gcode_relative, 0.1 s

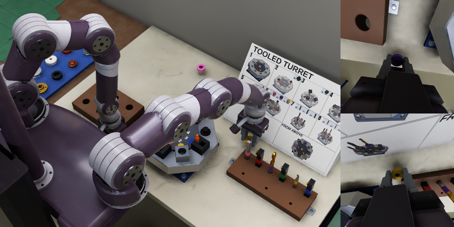R 586 -251 42, -1 0 -100, 0 -100 0, 33. L 281 103 45, 0 0 -100, 0 -100 0, 33. Base. Camera -291 -690 1362, 47 43 -77, 64 -77 -4

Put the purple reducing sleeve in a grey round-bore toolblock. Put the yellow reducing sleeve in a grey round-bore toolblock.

T1 G91 G1 X-3.7 Y1.9 Z18.0 A0.0 B0.0 C0.0 S22.1
T2 G91 G1 X10.7 Y0.8 Z13.8 A0.0 B0.0 C0.0 S21.9
